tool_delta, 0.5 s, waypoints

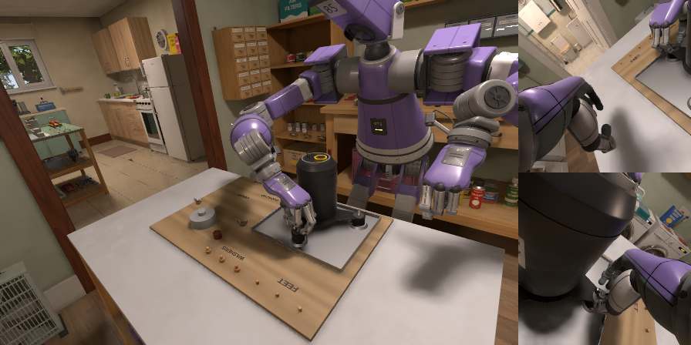R 47 391 543, 0 100 0, 74 0 -68, 29, tips 15 25 125, 24 68 125, 6 69 125, -10 40 66. L 307 324 436, 0 100 0, 78 0 63, 18, tips 17 -24 106, 17 -70 107, 6 -44 74, -10 -41 66. Base. Camera 454, -5 40 92, 99 13 0

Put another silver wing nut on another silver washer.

R495473470500499516502t500499500i500501500m501501500r500501499 L500500500500500500499t500500500i500501500m500500500r500500500
